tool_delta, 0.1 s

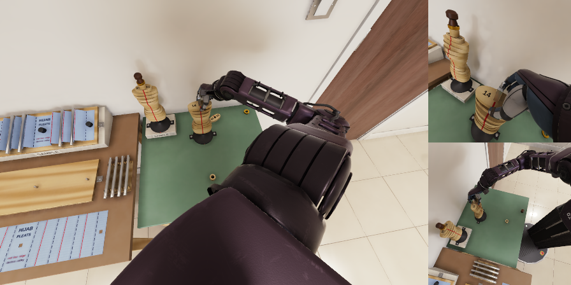R -55 504 451, -40 91 -12, -28 0 96, 21, tips 11 16 104, 14 62 106, 5 37 53, -9 36 47, -18 35 43. Base. Head -49 61. Camera 731, 0 87 49, 100 0 0

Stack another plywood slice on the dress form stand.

R500500500500500500485t501508499i500492499m500500500r500500500l500500500 B500500500 E501500
